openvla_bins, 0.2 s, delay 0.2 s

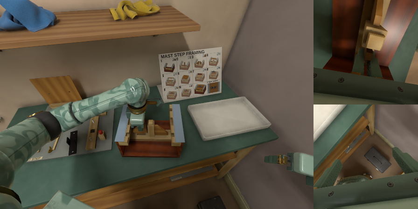R 417 193 430, 14 34 93, 94 25 -23, 110. L -70 98 596, 0 69 72, -1 72 -69, 8. Base. Head 20 46. Camera 587, 0 -69 -72

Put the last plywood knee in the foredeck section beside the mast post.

128 128 128 128 128 128 255 128 131 131 128 128 128 1 128 128 128 128 128
